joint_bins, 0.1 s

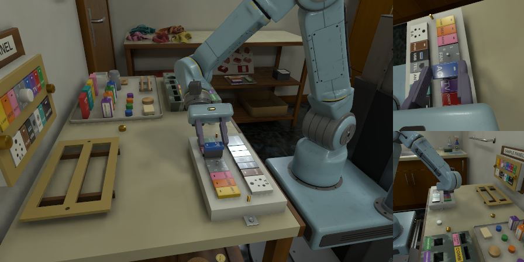R joints -23 21 -38 122 37 96 9, 457 101 79, 1 82 -58, 100 -1 0, 43. Torso joints 322. Camera 576 600 388, -17 -86 -48, -98 19 2

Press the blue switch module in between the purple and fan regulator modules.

128 129 128 130 129 127 126 120 128
